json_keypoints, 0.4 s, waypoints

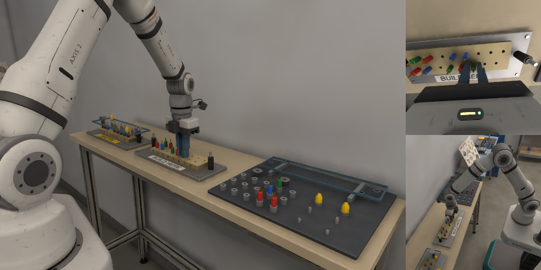R 527 228 43, 1 0 -100, 15 -99 0, 16. Base. Camera 48 -515 373, 58 76 -29, 80 -61 -1
{"arm": {"points": [526.2, 228.1, 163.3, 524.5, 245.8, 43.3, 529.8, 210.6, 43.3]}, "base": [0.0, 0.0, 0.000]}

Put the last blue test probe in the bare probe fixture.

{"arm": {"points": [526.7, 227.6, 184.1, 524.0, 250.1, 64.1, 530.9, 205.0, 64.2]}, "base": [0.1, 0.0, 0.000]}
